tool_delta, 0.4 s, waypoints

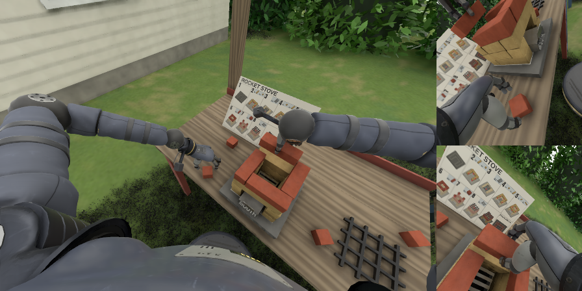R 232 430 321, 1 100 0, 65 0 76, 42, tips 15 19 124, 24 76 125, 6 76 125, -10 43 56, -22 42 51. L -53 594 325, 0 100 0, -100 0 -8, 65, tips 15 -7 124, 24 -87 126, 6 -88 126, -10 -40 66, -21 -39 60. Base. Camera 1467, 0 80 60, 100 0 0

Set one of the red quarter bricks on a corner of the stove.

R500499503500500500485t503537487i498480495m499481494r500500500l501499501 L501500506500500500499t500500500i500500500m500500500r500500500l500500500 B500500500
